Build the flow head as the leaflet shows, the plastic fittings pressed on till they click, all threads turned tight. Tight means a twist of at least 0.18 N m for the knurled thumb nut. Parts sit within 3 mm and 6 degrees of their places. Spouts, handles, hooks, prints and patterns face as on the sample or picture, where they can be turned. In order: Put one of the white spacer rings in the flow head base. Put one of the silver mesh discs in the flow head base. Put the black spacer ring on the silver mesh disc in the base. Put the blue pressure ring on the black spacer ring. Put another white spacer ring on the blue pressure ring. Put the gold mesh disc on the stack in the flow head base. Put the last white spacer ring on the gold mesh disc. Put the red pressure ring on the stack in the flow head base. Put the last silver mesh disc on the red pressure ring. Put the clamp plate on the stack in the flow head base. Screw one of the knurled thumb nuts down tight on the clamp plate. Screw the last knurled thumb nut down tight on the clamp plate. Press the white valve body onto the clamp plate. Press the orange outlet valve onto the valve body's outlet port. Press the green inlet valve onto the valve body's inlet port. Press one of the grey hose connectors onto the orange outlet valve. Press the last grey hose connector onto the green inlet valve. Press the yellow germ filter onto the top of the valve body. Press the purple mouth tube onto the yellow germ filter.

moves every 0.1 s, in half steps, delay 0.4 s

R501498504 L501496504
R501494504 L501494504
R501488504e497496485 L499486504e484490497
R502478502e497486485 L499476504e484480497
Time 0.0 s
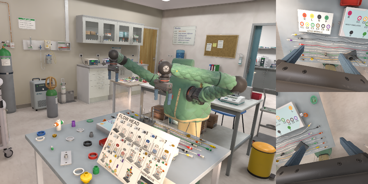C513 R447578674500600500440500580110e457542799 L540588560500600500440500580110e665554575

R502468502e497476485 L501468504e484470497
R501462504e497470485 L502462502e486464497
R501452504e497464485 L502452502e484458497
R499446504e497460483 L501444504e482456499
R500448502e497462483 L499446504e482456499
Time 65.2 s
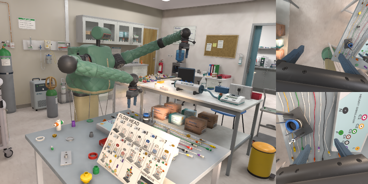C513 R488621627500600500448500414076e385534560 L600526710500600500434500425110e559492829

R383522438500518500500e359518515
R387522441500516500500
R385522440500516502500
R385522440500516502500
R387522443500516500500
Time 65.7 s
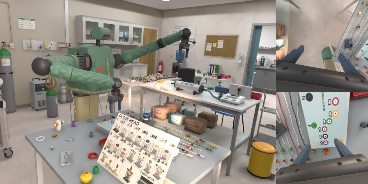C513 R457627611501600500435500424076e345540559 L601526710500600500434500425110e560492829

R387522441500518500500
R385522440500518502500
R385522440500516502500
R385522440498516500500
R387522443498516500500e407512574
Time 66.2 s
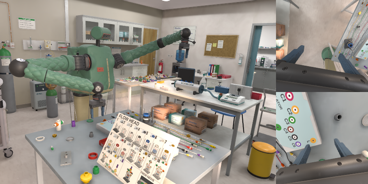C513 R426634595501600500424501435076e306546571 L600525710500600500434500425110e560492828

R387520443500518500500e418514572
R388520443500518500500e428514570
R385522440500518502500e435510567
R387522441500516502500e441510564
R390520443498516502500e453510558
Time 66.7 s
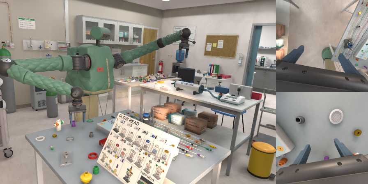C513 R395640578501600500415500447076e274550592 L600525709500600500434500425110e560492828

R392518446498516500500e462504552
R401518451500514500500e470500541
R420514459500512500500e480504529
R443508469498510502500e491504515
R461504481498506502500e497500506
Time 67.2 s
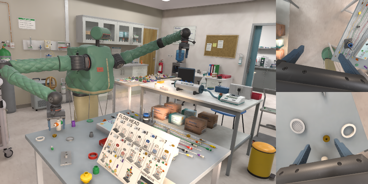C513 R365647562500600500408500462076e255553612 L600525709500600500434500425110e560492828

R479502494
hold
hold
R502496502
hold
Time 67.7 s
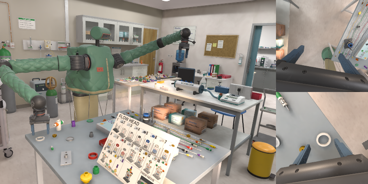C513 R345651552500600500404500471076e248554622 L600526709500600500434500425110e560493828

hold
R501496504
R503494505
hold
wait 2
R499508504500500500493
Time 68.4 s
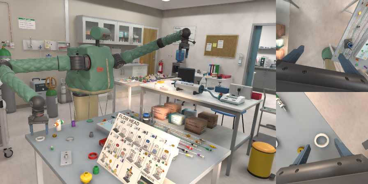C513 R344651552500600500404500471076e248554623 L600525709500600500434500425110e560493828

R497520504
R498526502
R500528502
R502522502e511506484
R500514502e508506487
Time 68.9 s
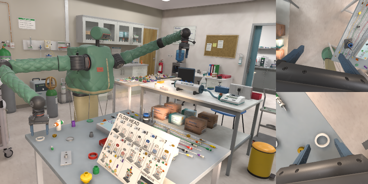C513 R345653552500600500404500471072e248554622 L600525709500600500434500425110e560492828

R500504502
hold
hold
R500496502500500500478
hold
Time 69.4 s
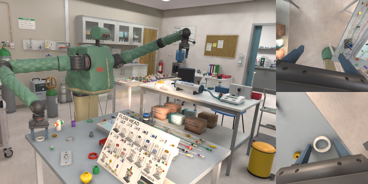C513 R344659552500600500404500471069e250554620 L600526709500600500434500425110e560492828

hold
hold
hold
R499498504500500500493
hold
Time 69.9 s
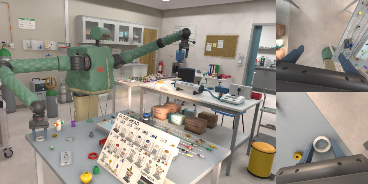C513 R344659552500600500404500471053e250554620 L600525709500600500434500425110e560493828

hold
R500480502
R502460502
R509440508500498500500
R525426517500494500500e497504504
R559436535500488500500e511504482
R594450554500482500500e531498453
R613466561500480500500e549492430
R619474562500482500500e560490419
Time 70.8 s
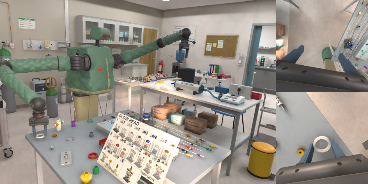C513 R345652552500600500404500471052e248553622 L600525709500600500434500425110e560493828

R618476564500482500500e571490413
R614478566500482498500e577492414
R616476566500482498500
R614476566500484500500
R614478564500484500500
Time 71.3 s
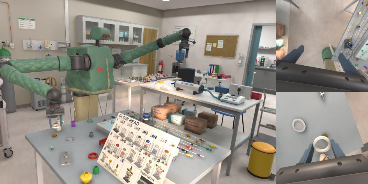C513 R370640565500600500410500457052e256553610 L600526709500600500434500425110e560492827

R614480564500482498500
R614478564502482498500e628482412
R616476566500484500500e641478416
R614476564500484500500e650476424
R614478564500482498500e654474435
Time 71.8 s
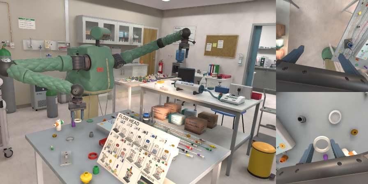C513 R401635581500600499418499443052e279549588 L600525709500600500434500425110e560492828

R616478564500482498500
R616478566500482500500
R614478564500484500500
R614478564500484498500e661480475
R613478561500482498500e657480486
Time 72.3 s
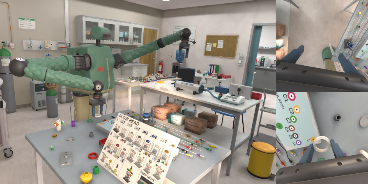C513 R433630598500600500428500430052e314543567 L600526709500600500434500425110e560492828

R613478561500482498500e653488496
R614480564500482500500e656494504
R612478563500484500500e652492514
R614478564500484498500e647490521
R613478561500482498500e637492527
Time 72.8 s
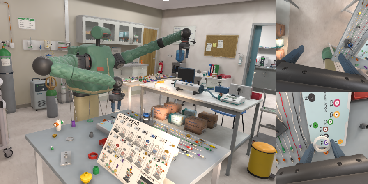C513 R464624614500600499440499420052e356538559 L601526709500600500434500425110e560492828

R613478561500482498500e634496535
R607482558500482498500e625504539
R596488552500484498500e612506541
R578498543500486500500
R552508528500490498500
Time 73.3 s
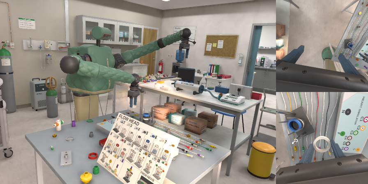C513 R497619631500600500454499411052e395534562 L601526710500600500434500425110e559492829

R526514515500496498500
R507512505
hold
R496498499
hold
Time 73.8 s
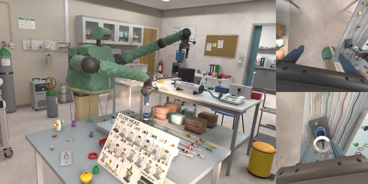C513 R521618644499600500467500406052e420534571 L601526710500600500434500425110e559492828

hold
hold
R494498497
hold
R494498497
